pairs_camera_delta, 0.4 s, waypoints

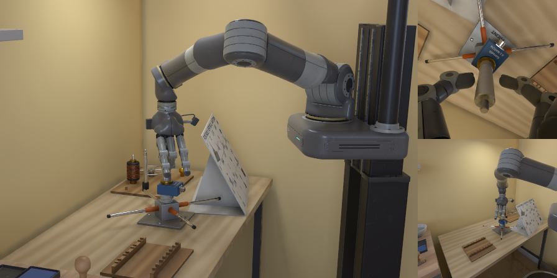R -131 83 1769, -1 97 23, 30 22 -93, 38, tips 0 -32 158, 30 124 157, 0 29 160, -30 124 157. Base. Camera 656, 2 -97 -22

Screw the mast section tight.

position x=+0 y=+0 z=+0 rotation rx=+0.1 ry=-16.7 rz=-3.7 grip=-11 thumb thumb_x=+0 thumb_y=+6 thumb_z=-1 index index_x=+0 index_y=-1 index_z=+1 middle middle_x=+0 middle_y=-7 middle_z=-2 ring ring_x=+0 ring_y=-1 ring_z=+0 | base forward=+0 left=+0 turn_left=+0.0
